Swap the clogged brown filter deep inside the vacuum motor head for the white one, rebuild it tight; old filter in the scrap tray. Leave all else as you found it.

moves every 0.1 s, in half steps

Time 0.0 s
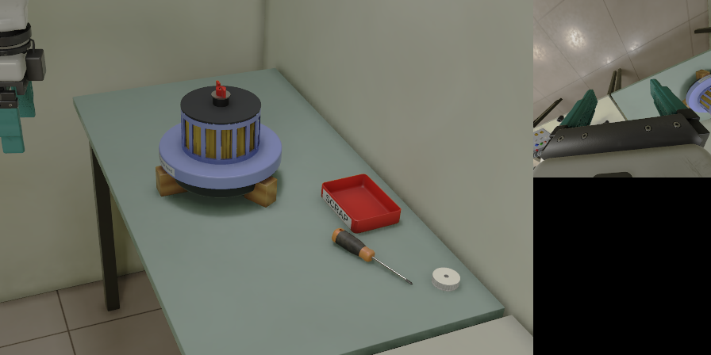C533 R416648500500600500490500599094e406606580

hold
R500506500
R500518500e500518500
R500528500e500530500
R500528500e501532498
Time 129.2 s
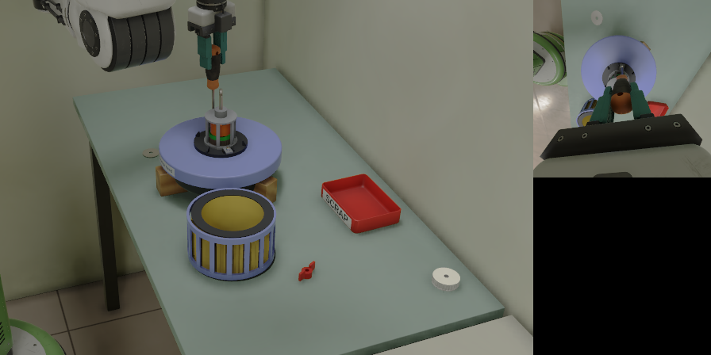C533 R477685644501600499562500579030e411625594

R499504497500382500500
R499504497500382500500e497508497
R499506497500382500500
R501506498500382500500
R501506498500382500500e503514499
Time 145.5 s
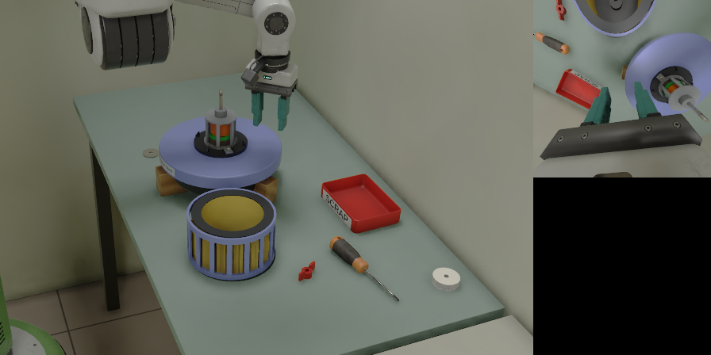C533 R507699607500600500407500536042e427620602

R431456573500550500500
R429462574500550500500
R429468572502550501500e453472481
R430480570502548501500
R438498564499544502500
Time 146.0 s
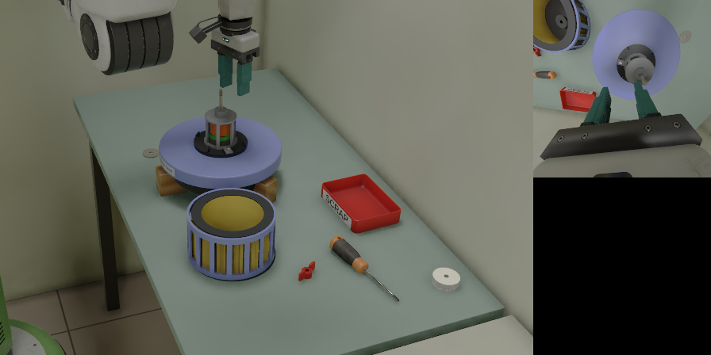C533 R488689626500600500432500573042e413612596

R460526542499530502500
R481554519500516500500
R494574506e504538499
R497580501
R501562498502500501500
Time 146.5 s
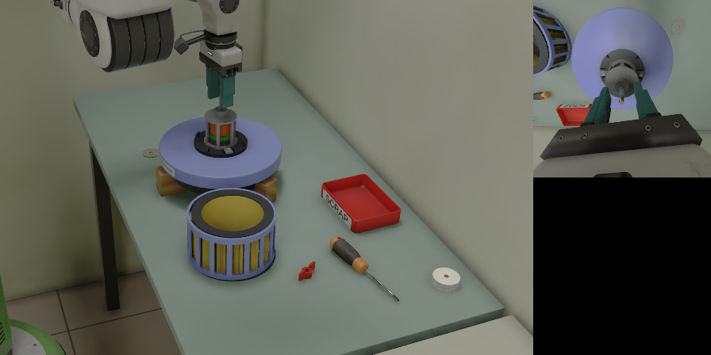C533 R482704632500600499444501583042e412621596

R501538498
R500516500
hold
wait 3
R500498500500500500477
hold
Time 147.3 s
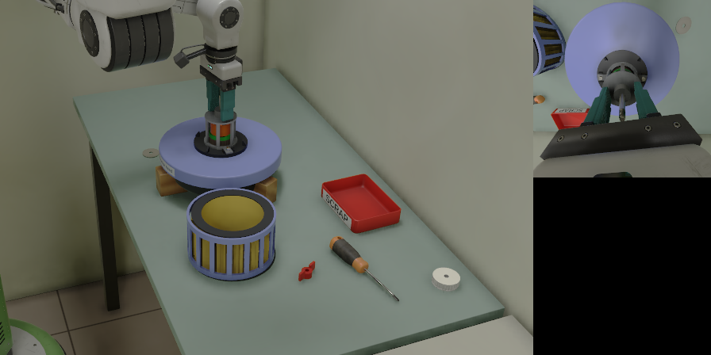C533 R482709632500600500444500583042e413624595

hold
R500500500
hold
hold
hold
R500498500
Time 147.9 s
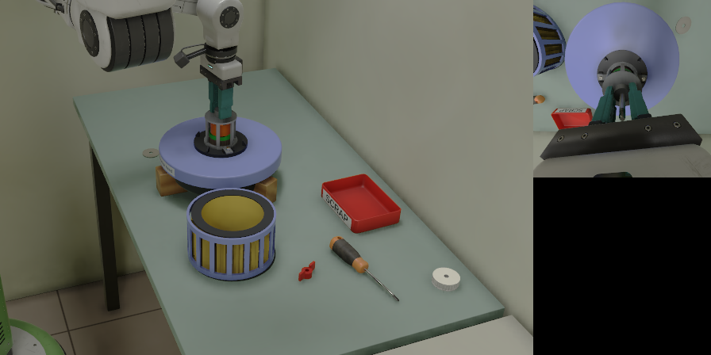C533 R482709632500600500444500583026e413624595

R500496500500500500490
R500494500
R500494500
R500494500
R500494500
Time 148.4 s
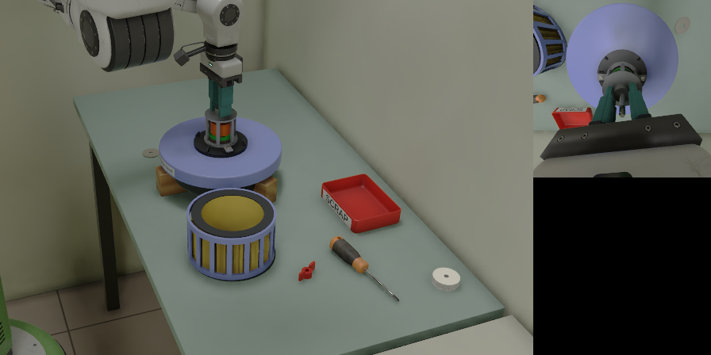C533 R482707632500600500444500583026e413623595

hold
R500496500
R500496500
R500496500
hold
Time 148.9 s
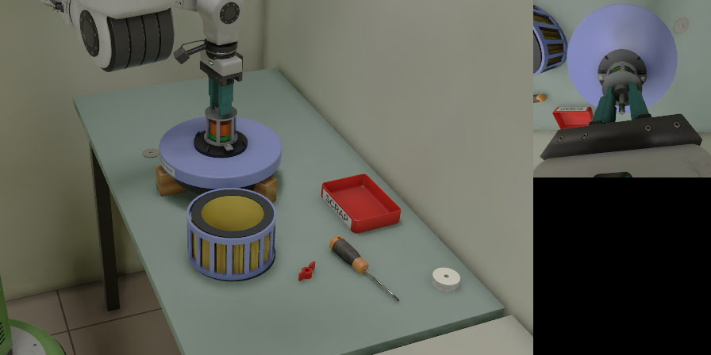C533 R482706632500600500444500583026e413623595

hold
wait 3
R500490500
R500478500
R500466500
R500458500e494468500
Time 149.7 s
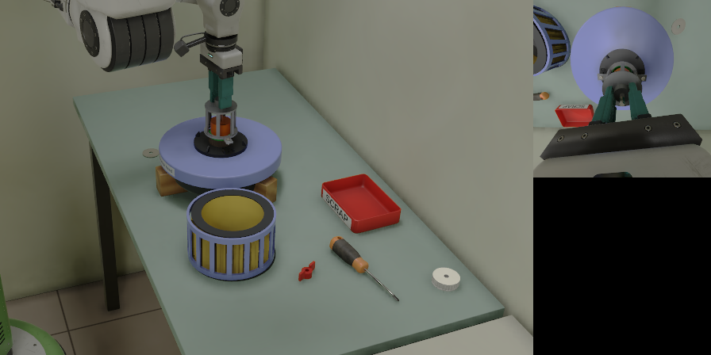C533 R482701632500600500444500583026e412621595

R500454500
R500454500
R500454500
R500454500
R500452500
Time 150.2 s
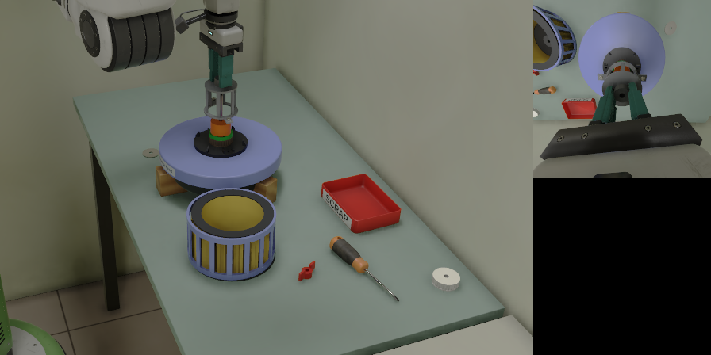C533 R482689632500600500444500583026e411613595

R500454500
R500454500
R500454500e497466497
R500452500
R501454498
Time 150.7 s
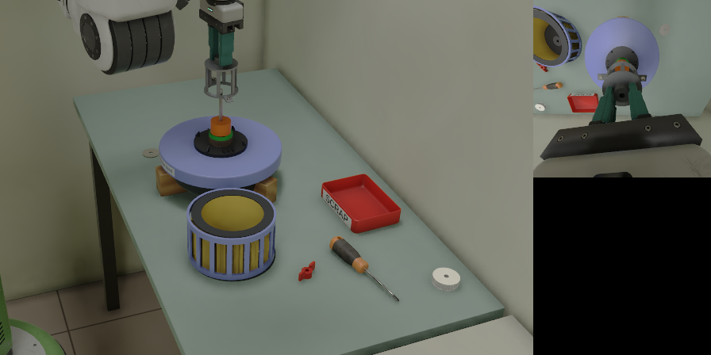C533 R482676632500600500444500583026e410605595

R499456496
R501462490
R503470476
R506482460
R506496447
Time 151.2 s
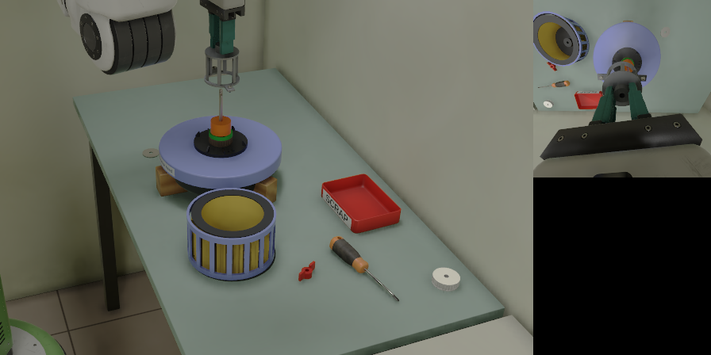C533 R483668626500600501444500583026e408601593

R507508437e486492491
R508518433
R510522436
R508526440
R508528442
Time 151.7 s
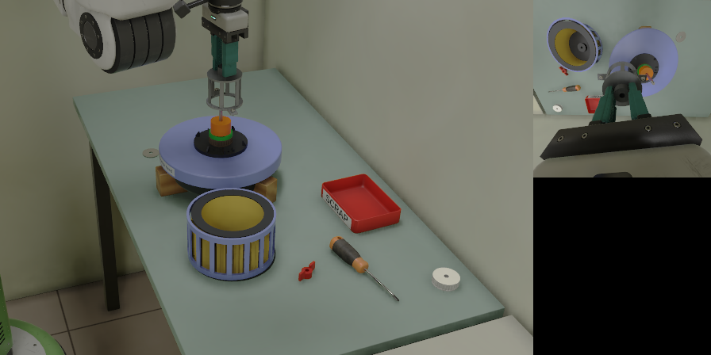C533 R485674609500600500444500583026e406601592

R507530445
R505532449e501510503
R507532452
R507532452
R506534454
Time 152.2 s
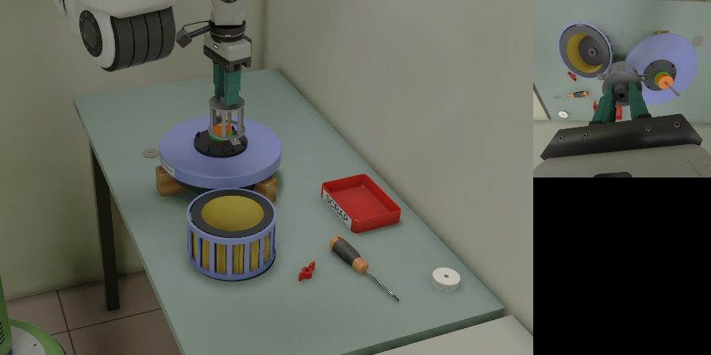C533 R487683595500600500444500583026e406605593

R505534458
R506536460
R506536462
R505536464
R504538466e515524507
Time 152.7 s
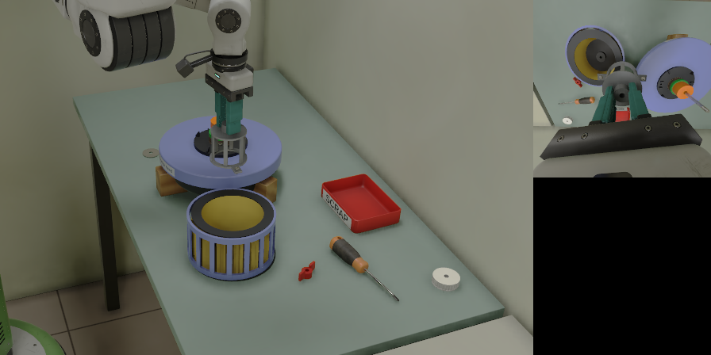C533 R488693585500600500444500583026e409612594

R503540471e513522506
R501542475
R502542482
R502540488
R502532494
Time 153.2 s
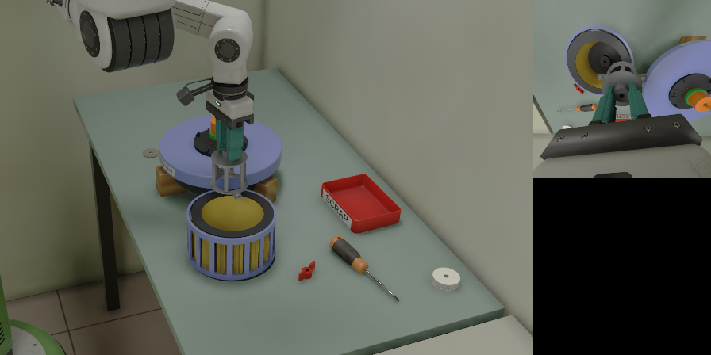C533 R489704580500600500444500583026e411620595

R500522500
R500512500
hold
hold
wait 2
R499508502
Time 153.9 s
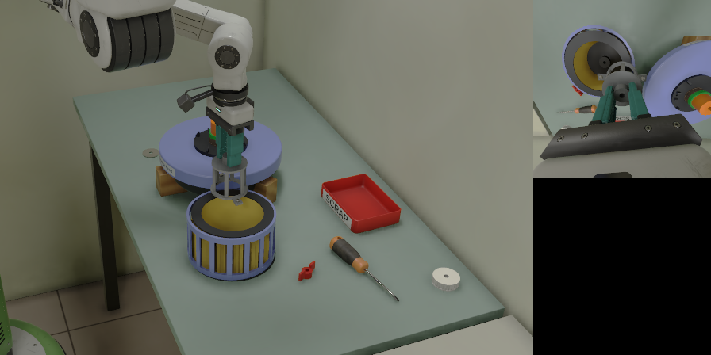C533 R489706580500600500444500583026e412622595

R497518503
R497520501
R500514500
R500508500
hold
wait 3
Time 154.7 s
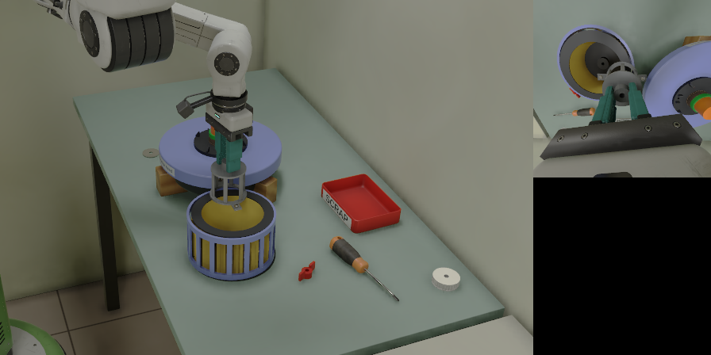C533 R488710580500600500444500583026e412624595

hold
R501504498500500500512
hold
hold
hold
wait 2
